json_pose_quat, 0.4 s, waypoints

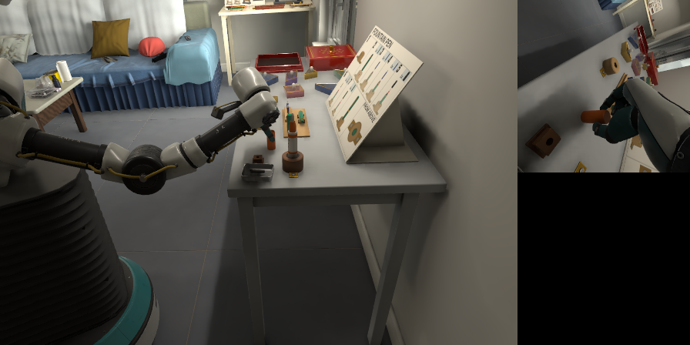R 731 -220 46, 37 -11 -92, 29 96 0, 12, tips 15 27 125, 15 65 126, 6 44 74, -10 41 66, -21 40 59. Base. Camera 330 -1005 506, 34 76 -56, 89 -45 -6
{"arm": {"position": [0.731, -0.220, 0.046], "rotation": [0.194, 0.142, 0.970, -0.030], "gripper": 0.012, "thumb": [0.015, 0.027, 0.125], "index": [0.015, 0.065, 0.126], "middle": [0.006, 0.044, 0.074], "ring": [-0.010, 0.041, 0.066], "little": [-0.021, 0.040, 0.059]}, "base": [0.000, 0.000, 0.000]}

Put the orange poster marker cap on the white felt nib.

{"arm": {"position": [0.731, -0.220, 0.047], "rotation": [0.193, 0.148, 0.969, -0.030], "gripper": 0.000, "thumb": [0.016, 0.041, 0.121], "index": [0.017, 0.051, 0.122], "middle": [0.006, 0.044, 0.071], "ring": [-0.010, 0.041, 0.063], "little": [-0.021, 0.040, 0.056]}, "base": [0.000, 0.000, 0.001]}
